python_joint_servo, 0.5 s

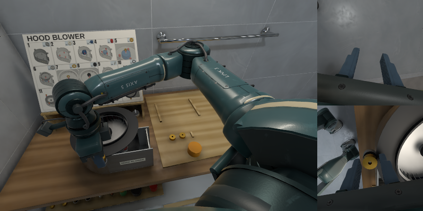R joints 91 30 -92 115 -89 87 -166, 370 -65 939, 0 1 -100, 95 -31 -1, 35. L joints -11 30 -88 28 -66 17 -151, -144 375 396, -42 -10 -90, -75 59 29, 41. Torso joints 376. Base. Head -40 40. Camera 95 -54 1314, 59 -49 -64, -64 -77 0
right.servo_j([1.597, 0.518, -1.613, 2.016, -1.559, 1.522, -2.900])
right.gripper.move(0.035)
left.servo_j([-0.192, 0.524, -1.542, 0.497, -1.154, 0.289, -2.644])
left.gripper.move(0.041)
torso.move(0.376)
base.move(0.000, 0.000, 0.000)
head.move(-0.690, 0.697)

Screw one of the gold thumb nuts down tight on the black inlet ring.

right.servo_j([1.595, 0.516, -1.610, 2.015, -1.562, 1.527, -2.599])
right.gripper.move(0.014)
left.servo_j([-0.192, 0.524, -1.543, 0.497, -1.154, 0.288, -2.643])
